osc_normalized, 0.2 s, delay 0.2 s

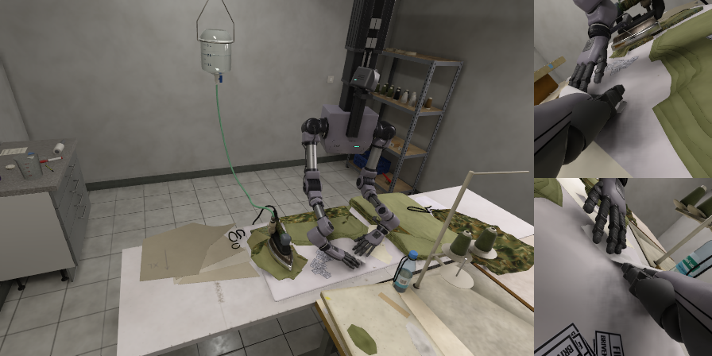R 564 -113 767, 15 15 -98, 18 97 18, 30, tips 55 104 74, 30 144 97, 5 153 102, -20 144 97, -44 121 87. L 436 80 762, -2 -21 -98, -56 81 -17, 27, tips 56 -104 74, 30 -139 103, 5 -154 102, -20 -143 97, -44 -123 85. Base. Camera 1617 -643 1890, -86 10 -50, 8 99 7

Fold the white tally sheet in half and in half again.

[-0.063, 0.047, 0.042, 0.005, 0.050, 0.014, 0.39, 0.000, 0.000, 0.000, 0.000, 0.000, 0.000, 0.000, 0.000, 0.000, 0.000, 0.000, 0.000, 0.000, 0.000, 0.000, 0.000, 0.000, 0.000, 0.000, 0.000, 0.000, 0.44, 0.000, 0.000, 0.000, -0.005, 0.016, 0.018, 0.000, 0.000, 0.000, 0.000, -0.007, -0.001, 0.000, 0.000, 0.000, 0.000, 0.000, 0.000]
